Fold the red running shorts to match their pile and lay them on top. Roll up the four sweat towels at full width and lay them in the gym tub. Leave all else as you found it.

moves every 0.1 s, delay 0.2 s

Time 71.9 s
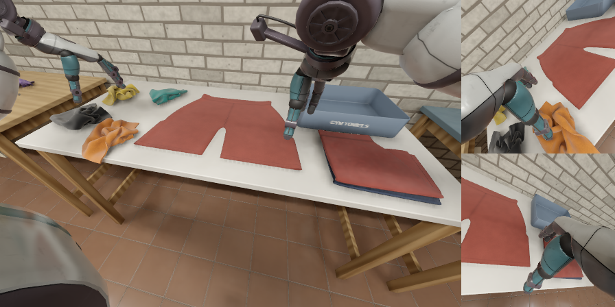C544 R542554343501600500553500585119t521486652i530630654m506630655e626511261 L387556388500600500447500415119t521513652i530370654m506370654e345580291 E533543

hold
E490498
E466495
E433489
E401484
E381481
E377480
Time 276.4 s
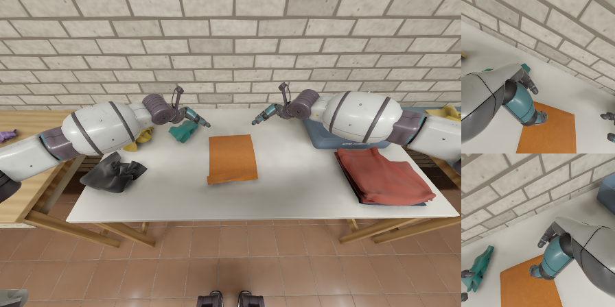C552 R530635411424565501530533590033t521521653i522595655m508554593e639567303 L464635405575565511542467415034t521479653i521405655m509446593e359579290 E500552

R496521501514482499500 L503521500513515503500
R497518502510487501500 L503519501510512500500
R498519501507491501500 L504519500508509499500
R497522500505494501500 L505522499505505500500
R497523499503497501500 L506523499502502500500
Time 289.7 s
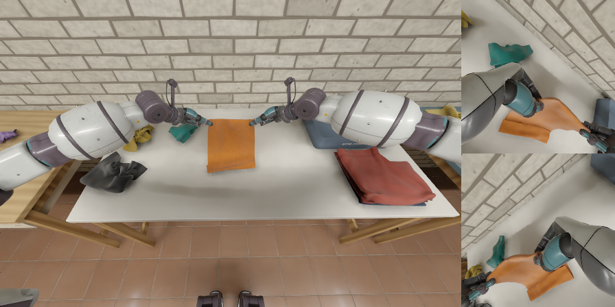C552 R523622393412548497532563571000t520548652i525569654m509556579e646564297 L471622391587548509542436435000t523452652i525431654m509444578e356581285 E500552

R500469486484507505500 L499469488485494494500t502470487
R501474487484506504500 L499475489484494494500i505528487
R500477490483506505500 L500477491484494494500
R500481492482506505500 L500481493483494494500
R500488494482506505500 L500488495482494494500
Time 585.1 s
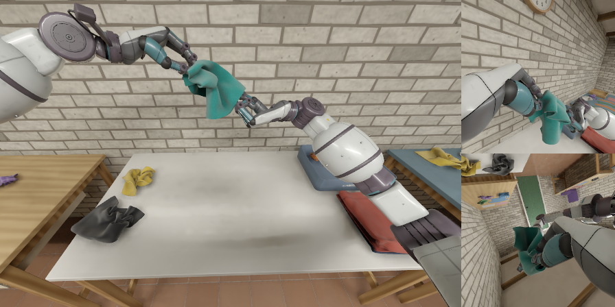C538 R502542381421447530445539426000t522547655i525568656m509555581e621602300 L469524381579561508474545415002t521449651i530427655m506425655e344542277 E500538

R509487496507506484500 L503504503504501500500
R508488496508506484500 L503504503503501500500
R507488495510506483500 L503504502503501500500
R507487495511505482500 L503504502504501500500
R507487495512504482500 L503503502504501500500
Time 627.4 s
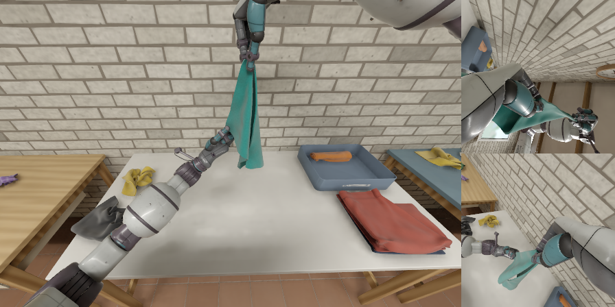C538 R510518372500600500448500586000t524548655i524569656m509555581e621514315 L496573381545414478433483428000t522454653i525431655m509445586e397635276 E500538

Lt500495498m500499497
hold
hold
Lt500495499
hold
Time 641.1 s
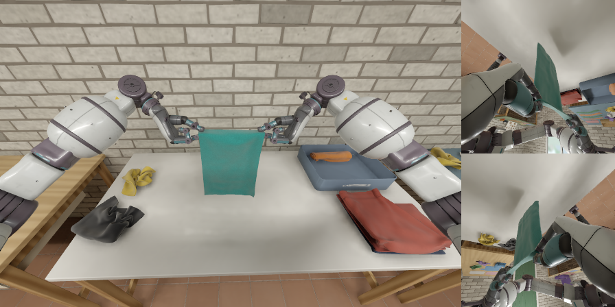C538 R527576383401504488508592461000t520548654i525569656m509555581e631582303 L469576381600504492507408540000t518453653i525431654m509444581e368581299 E500538

R500504499475503503500 L500503499475497497500
R500503499476503503500 L499504499475497497500
R500502499476503503500 L500503499476497497500e505505502
R500503499475503504500 L500503499476497496500
R500503499475503504500 L500502499475497496500
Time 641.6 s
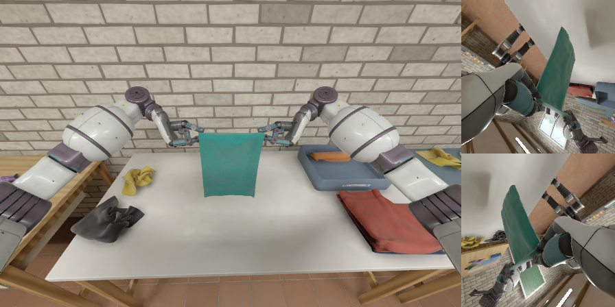C538 R527577382400495496500560420000t520548654i525568656m509555581e626586306 L469577381600495500497440580000t518453653i525432654m509444581e373584301 E500538

R500503499475503504500 L500503499475497497500
R500502499476503504500 L500502499476497497500
R500503498476503503500 L500502498476497496500
R500502497475504503500e504508492 L500502498475497496500
R500501498475504504500 L500502498475496497500
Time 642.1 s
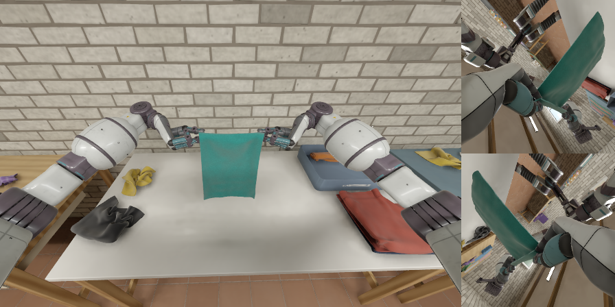C538 R527578382401490505493522403000t520548654i525568656m509555581e625590305 L469578381599491509489478597000t518453653i525432654m509444581e374588300 E500538

R501502498475504504500 L500501498476496497500
R500502498476503504500 L500502498476496496500
R499501498476503504500 L500501499475497496500
R499501499475504504500 L500501499475497496500e492508487
R500501499475504504500 L500500498475496496500
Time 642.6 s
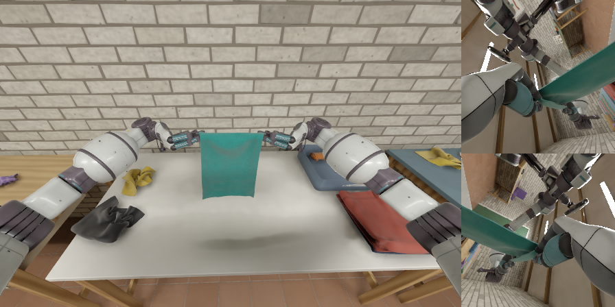C538 R527579382402491516487475404000t519548654i525568656m509555581e627595300 L469579381598491520483525595000t518453653i525432654m509444581e372594296 E500538

R501500498476504504500 L500500498475496497500
R500500497476504504500 L500500498476496497500
R500500498475504504500 L500500498476496496500
R500500499475504504500e513502482 L501501498476496496500
R500500499478504503500 L500500499477496497500
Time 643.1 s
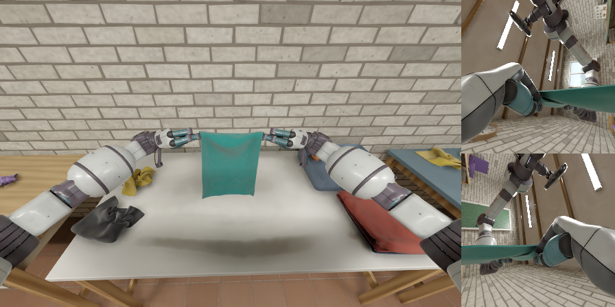C538 R527579382404496526483434427000t519548654i525568656m509555581e632600292 L469579381595497529480566572000t518453653i525432654m509444581e367597288 E500538

R500500498486502502500 L500500499486497498500
L500501499
hold
L500501501500500499500
L500501500
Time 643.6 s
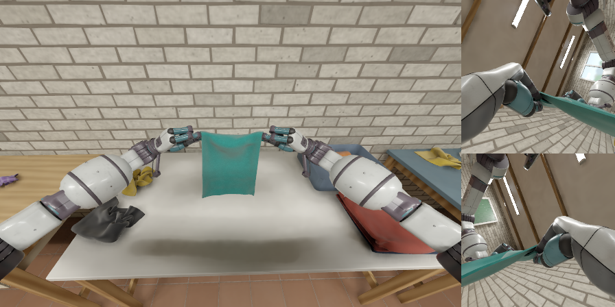C538 R527580382405501530483416448000t519548654i525568656m509555581e637601286 L469579381594501534480583552000t518453653i525432654m509444581e363599281 E500538

R500500500
hold
R500499500 L500499500
L500499500
R500499500
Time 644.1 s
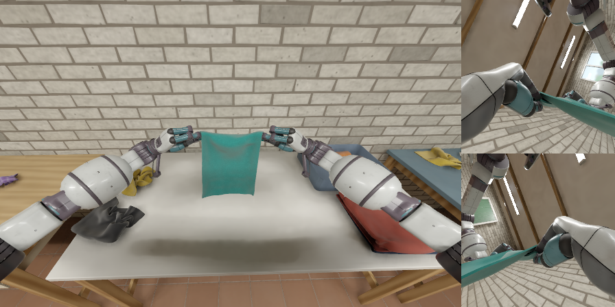C538 R527580382405501530483416448000t519548654i525568656m509555581e637601286 L469580381594500534481584551000t518453653i525432654m509444581e363600281 E500538

hold
hold
hold
hold
hold
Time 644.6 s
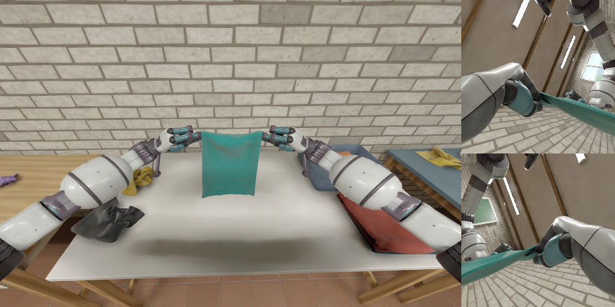C538 R527579382405501530483416448000t519548654i525568656m509555581e637601286 L469579380594500534481584551000t518453653i525432654m509444581e363600281 E500538

hold
hold
hold
hold
hold
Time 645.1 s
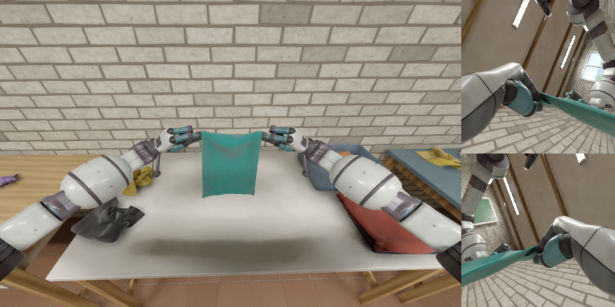C538 R527579382405501530483416448000t519548654i525568656m509555581e637601286 L469579380594500534481584551000t518453653i525432654m509444581e363600281 E500538

hold
hold
hold
R500500500490502501500 L500499500489498499500
R500500499479504503500 L500499500479497498500
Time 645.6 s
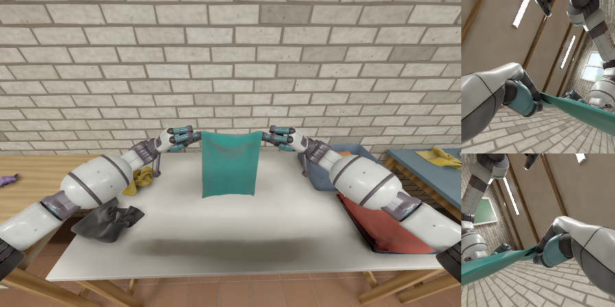C538 R527579382405501530483416448000t519548654i525568656m509555581e637601286 L469579380594500534481584551000t518453653i525432654m509444581e363600281 E500538

R500499498475504503500 L500499498475497498500
R500498498475504503500 L500499498475496497500
R500499499475504504500 L500499499475496497500
R500501500475504504500 L500500500475496497500e485493484
R500499500475504503500 L500499500475495497500
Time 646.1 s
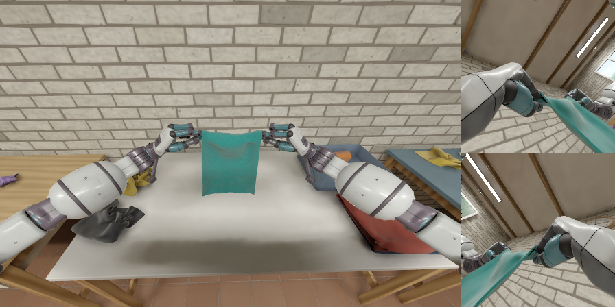C538 R527579382406510533484403484000t519548654i525568656m509555581e642600279 L469580381592510537483597515000t518453653i525432654m509444581e358599274 E500538

R500500499475505503500 L500500500475495497500
R500498499475505504500 L500499499475496497500
R500499500475504503500 L500499499475496497500
R500500500475504503500 L500499500475496497500
R500500501475504503500 L500500501475496497500
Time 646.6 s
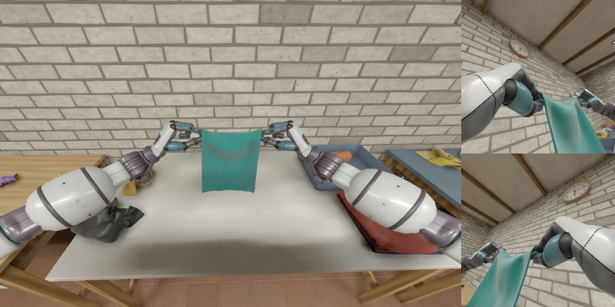C538 R527579382408520533490406531000t519548654i525568656m509555581e649597271 L469579380591521536490594469000t518453653i525433654m509444581e351595267 E500538

R500501500475504503500 L500500501475496497500
R500500501475504503500 L500500501475495497500
R500500501475504503500 L500500500475495497500
R500499501475504503500 L500500500475496498500
R501500501475504503500 L499500501475496498500
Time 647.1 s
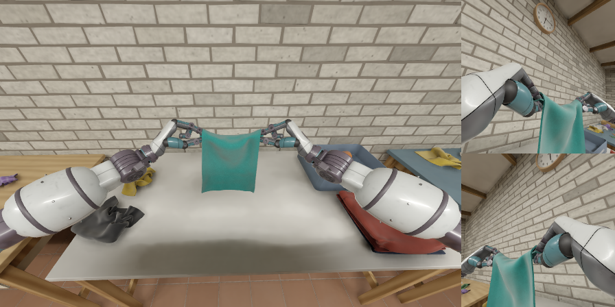C538 R527580382408530526498430571000t518548654i525568656m509555581e654592267 L470580381590530530500570429000t518453653i525433654m509444581e347591262 E500538

R501501501476504502500 L499500502475496498500
R500501501476504502500 L500501502475496497500
R500500502475504502500e500493505 L500500502475496497500
R500501502475504502500 L500502501475496498500
R500501501475504503500 L500500502476497498500
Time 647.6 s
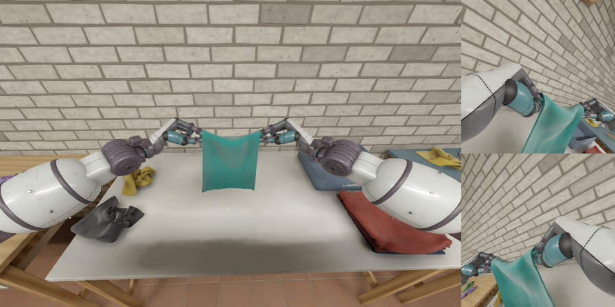C538 R527581382408536517506470595000t518548654i525568656m509555581e656587267 L469581381591536520509530405000t518453653i525433654m509444581e346588262 E500538

R501503501475504503500 L500503502475497498500
R501501502475503502500e499487514 L499501502475496498500
R500502503475503502500 L499502502475496498500
R500503503476503502500 L499503503475497498500e504490516
R500504503476503502500 L499504503475497498500
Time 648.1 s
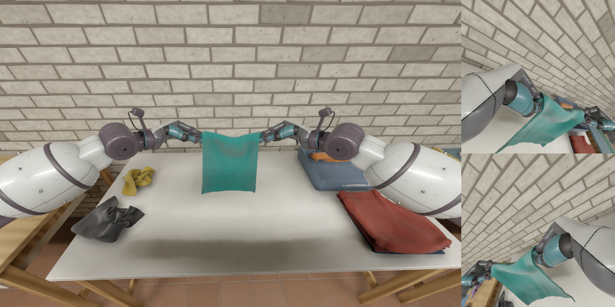C538 R527582382407536505513522597000t518548654i525567656m509555581e654582274 L469582381593536508517478404000t518453653i525433654m509444581e347583268 E500538

R501505504475504503500 L500505504475497498500
R501506505475504503500 L500506505475497498500
R501507506475504503500 L500506506476496498500
R500509506475503503500e490496518 L500508506476496497500
R500509506475503503500 L500510506475496497500
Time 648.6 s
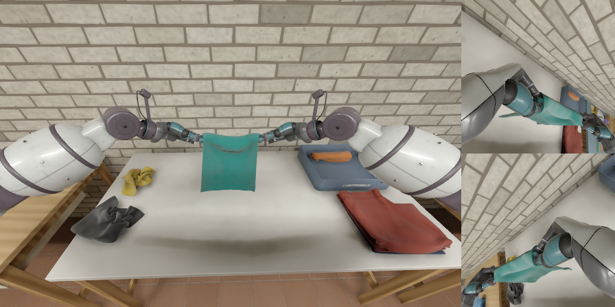C538 R527585384405530496517564575000t518548654i525567656m509555581e650580282 L469585383595531499520437425000t517453653i525433654m509444581e351580277 E500538

R501510507475504503500 L499510506475496497500
R500512507475504503500 L499511507475496497500
R500512507475504503500 L500512507475496497500
R500512507476504503500 L500512507475496498500e513498518
R501514507476504503500 L500514507476496498500e513499517
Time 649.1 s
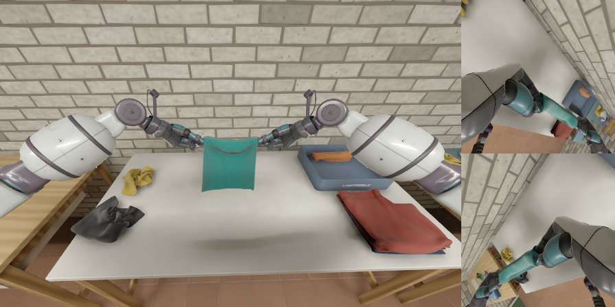C538 R527590387403521491516592536000t518548654i525567656m509555581e643580291 L469590386598521494518408464000t517453653i525433654m509444581e357581286 E500538

R500514506475505503500 L500515507476496497500e514502516
R500514506475505503500 L500515507476495497500
R500516506476504503500 L499515507476495498500
R500517507476504502500 L500516506476495498500
R500517507476505502500 L500517506476495498500
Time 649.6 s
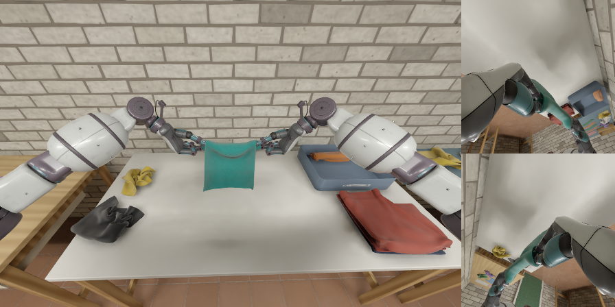C538 R527597390401511492512599490000t518548654i525567656m509555581e636583299 L469597389599512496513401510000t517453653i525433654m509444581e364582294 E500538

R500519506476505502500e485503512 L500520506475495498500
R500523506475505502500 L500523506474495498500
R500528507473506501500 L500528507473494499500
R500532506474506500500 L500531507474494500500
R500520505484504500500 L500521505484497500500
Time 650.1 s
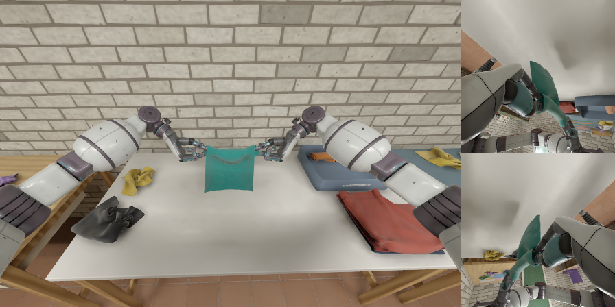C538 R527607394400506498507586450000t517548654i525567656m509555581e629585305 L469607393600507501505414551000t517453653i525434653m509444581e372585300 E500538

R500507502494501500500
L500499499500500501500
hold
R500500499 L500500499
hold
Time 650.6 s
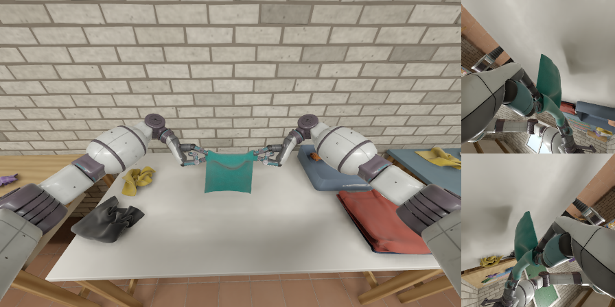C538 R527614396400507501504574433000t517548654i525567656m509555581e623589308 L469614394600507504503426567000t517453653i525434653m509444581e378588304 E500538

hold
R500500501 L499500501
R500500501 L499500501
L500501501
R501501500
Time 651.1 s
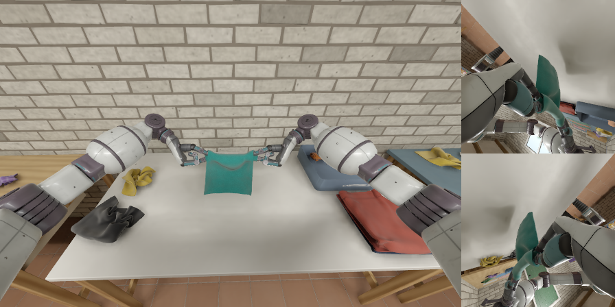C538 R527614396400507501505574433000t517548654i525567656m509555581e623588308 L469614394600508504503426567000t517453653i525434653m509444581e377588304 E500538

hold
hold
hold
hold
hold
